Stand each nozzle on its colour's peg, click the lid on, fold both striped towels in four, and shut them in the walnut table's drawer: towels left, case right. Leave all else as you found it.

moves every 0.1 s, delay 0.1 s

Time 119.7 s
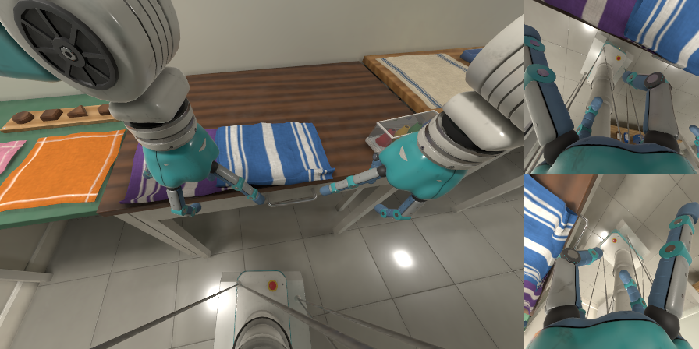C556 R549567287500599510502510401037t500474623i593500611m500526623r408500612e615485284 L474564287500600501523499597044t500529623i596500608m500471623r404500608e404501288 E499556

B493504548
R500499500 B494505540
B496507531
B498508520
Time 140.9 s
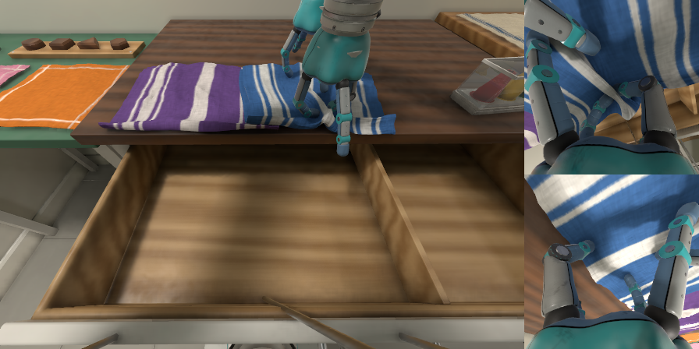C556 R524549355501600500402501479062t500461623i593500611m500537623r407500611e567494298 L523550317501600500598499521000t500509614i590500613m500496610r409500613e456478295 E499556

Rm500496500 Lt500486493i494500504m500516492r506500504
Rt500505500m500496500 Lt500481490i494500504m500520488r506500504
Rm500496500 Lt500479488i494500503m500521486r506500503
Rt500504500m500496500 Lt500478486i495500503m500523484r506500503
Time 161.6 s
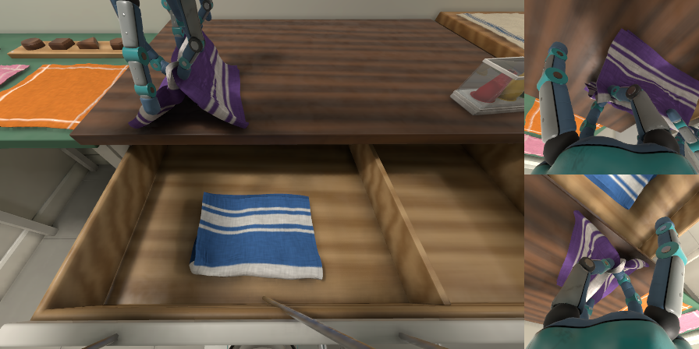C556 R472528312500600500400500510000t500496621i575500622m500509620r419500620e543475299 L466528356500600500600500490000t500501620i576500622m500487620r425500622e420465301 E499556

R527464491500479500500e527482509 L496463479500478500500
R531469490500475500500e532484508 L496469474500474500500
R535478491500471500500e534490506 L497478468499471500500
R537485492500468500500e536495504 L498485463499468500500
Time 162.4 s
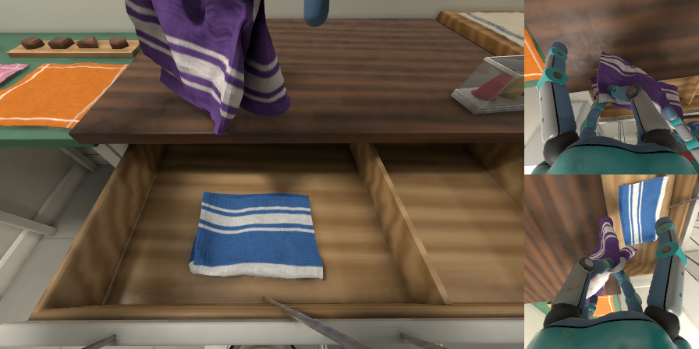C556 R499509306500600501423500436000t500496620i575500622m500508620r419500620e570466304 L464509331500600500577499564000t500501620i576500622m500487620r425500622e401450295 E499556

R531505490501472499500 L512504452501471500500
R528507488503475499500 L515507452502474499500
R525514486504479498500 L517513455503479498500
R521520487507483497500 L516519461506483497500
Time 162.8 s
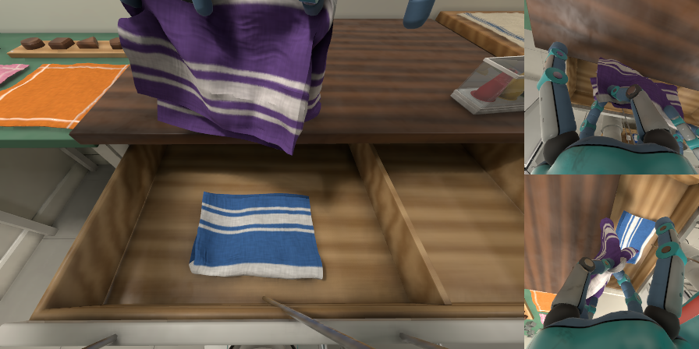C556 R512511302500600503457503410000t500496620i575500622m500508620r419500620e583467303 L469511311501600503543497590000t500501620i576500622m500488620r425500622e399448294 E499556

R515529490511488496500 L512528471511487496500
R508538493515493495500 L507538482515492495500
R503545496518497494500 L503545490517496495500
R500548499519499495500 L501548495518498494500
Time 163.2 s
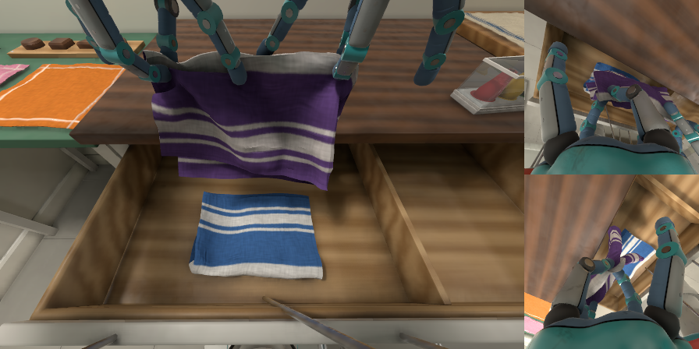C556 R519524298505598518476519405000t500496620i575500622m500508620r419500620e587472302 L475523299504598519525481595000t500501620i576500622m500488620r425500622e402454296 E499556

R499547499516500496500 L500546498515500495500e504540501
R500543499511500497500 L501543498511500496500e505538499
R500538496 L501538496506500498500e504533498
R500533491500500501500 L500533491500500500500
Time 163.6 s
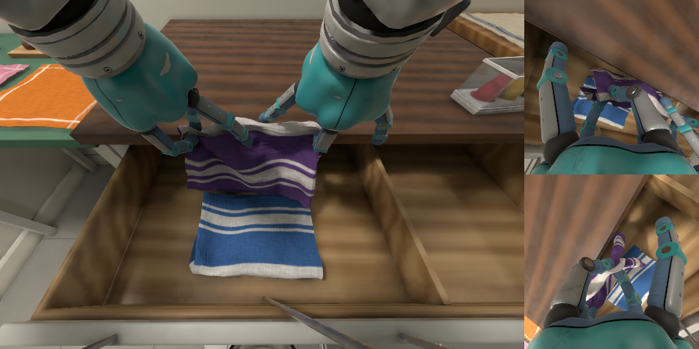C556 R520544299510591540478541412000t500496620i575500622m500508620r419500620e581483301 L475544298510592539522460589000t500501620i576500622m500488620r425500622e405470297 E499556

R500527483494500502500 L500526483494500502500
R500522474489500503500 L500522474489500503500
R500519467486500504500 L500519467486500504500
R500519463484500505500 L500518463484500504500e510514499
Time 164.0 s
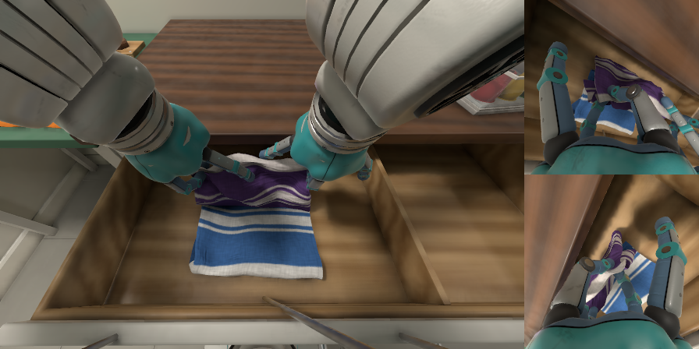C556 R520557292508594533478534409000t500496620i575500622m500508620r419500620e581492298 L475557291508594532523467592000t500501620i576500622m500488620r425500622e407481296 E499556

R500519464482500505500 L500519463483500504500e510513499
R500520466482500504500 L500520466483500505500
R500520470483500504500 L500520470483500505500
R500520473483500504500 L500519473483500504500
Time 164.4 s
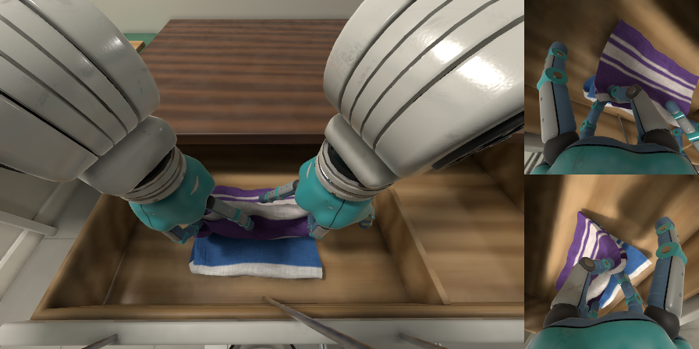C556 R520566276502600508476509403000t500496620i575500622m500508620r419500620e585500293 L475566276502600508524492597000t500501620i576500622m500488620r425500622e411487295 E499556

R500517478485500504500 L500517478485500503500
R500513484488500504500 L500513484488500503500
R500509489492500503500 L500509489491500502500
R500505494495500501500 L500504493495500501500
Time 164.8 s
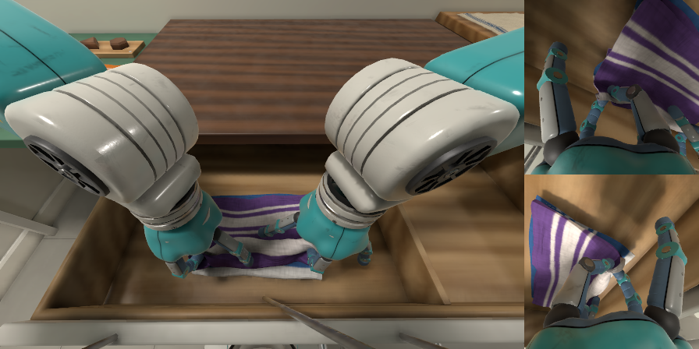C556 R520574266497599486476486404000t500496620i575500622m500508620r419500620e590505289 L475574266497599486524514596000t500501620i576500622m500488620r425500622e413494293 E499556

R500501497 L500501497
hold
hold
hold
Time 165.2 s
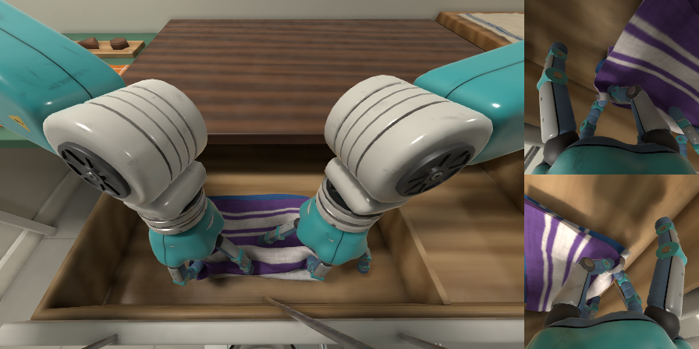C556 R520576264496598482476481405000t500496620i575500622m500508620r419500620e590506288 L475575264496598482523519595000t500501620i576500622m500488620r425500622e414495293 E499556

hold
Rt500519484i503500499m500472477 Lt500482484i502500499m500528478r497500499
Rt500506494i511500494m500486491r491500494 Lt500496495i510500494m500515492r490500495
Rt500490501i515500491m500504501r486500490 Lt500513502i512500493m500499501r483500490
Rt500486503i515500490m500511504r488500491 Lt500517503i517500488m500493503
Rt500486503i511500492m500514505r494500495 Lt500517503i513500491m500490504r489500492
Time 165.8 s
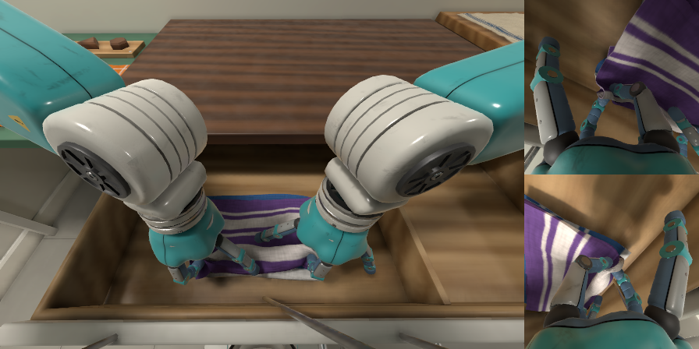C556 R520576264496598482476481405004t500491621i586500616m500508619r410500614e590506288 L475575264496598482523519595005t500508621i585500617m500489620r413500616e414495293 E499556

Rt500492502i508500494m500510503r497500497 Lt500509502i508500494m500493503r493500494
Rt500498501m500504501r497500497 Lt500502500i504500497
Rt500501500r497500498 Lt500499500
Rm500499500
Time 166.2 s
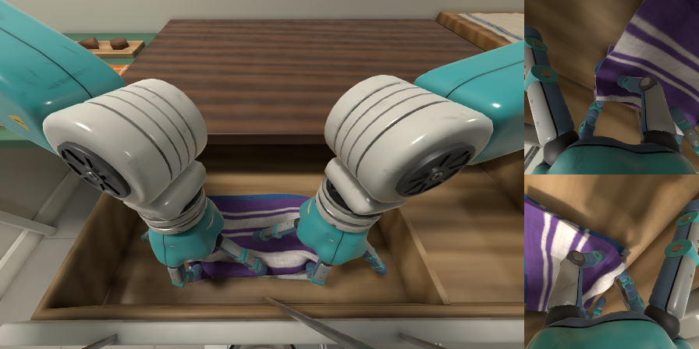C556 R520576264496598482476481405025t500480624i596500609m500520623r409500613e590506288 L475575264496598482523519595025t500520623i596500609m500481623r405500609e414495293 E499556

Rr497500497
Rr496500497
hold
R500499499 L500499499
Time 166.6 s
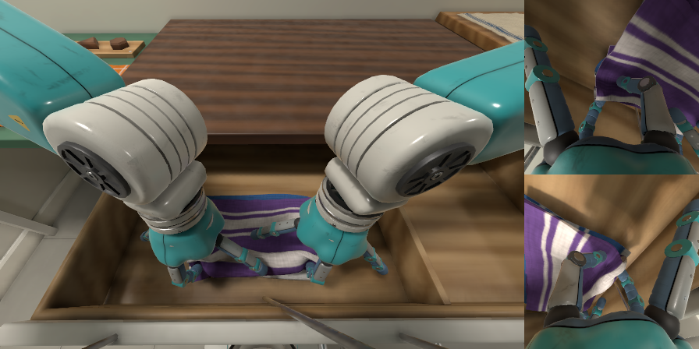C556 R520576264496598482476481405024t500481623i597500608m500519623r405500609e590506288 L475575264496598482523519595024t500519623i596500608m500481623r404500608e414495293 E499556

R500499498 L500499498
R500500496499500501500 L500499496499500501500
R500500493 L499500493
R500498490498500500500 L499499490498501501500
R499495488498500500500 L499496489
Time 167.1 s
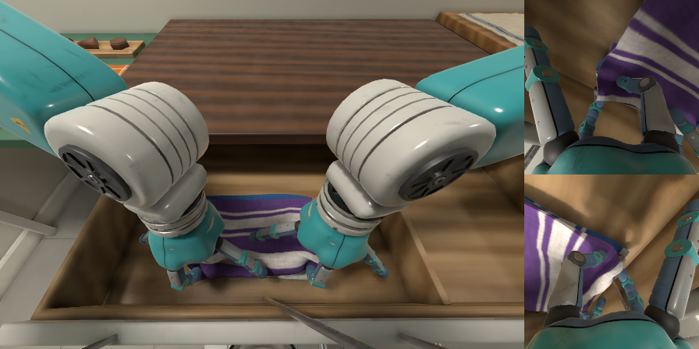C556 R520576263495598481476480405024t500481623i597500608m500519623r404500609e591507288 L475576263495598481523520595024t500519623i596500608m500481623r404500608e414496293 E499556

R500490490498500501500 L500490491498500500500
R500483495498500501500 L500483495498500500500
R500476503 L500476503
R500470510 L500470510499500501500e498478508
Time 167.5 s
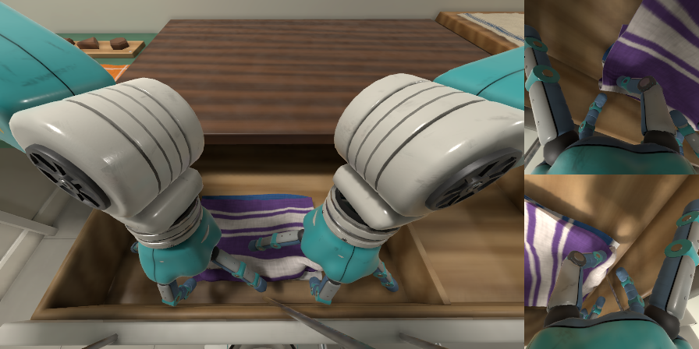C556 R520572259494597478476477406024t500481623i597500608m500519623r404500609e591506288 L475572259494597478524523594024t500519623i596500608m500481623r404500608e414495293 E499556

R501470513 L500470514e497476508
R501474514 L500474515501500500500e496479506
R500481512 L500482512e496485504
R499488508 L500489508
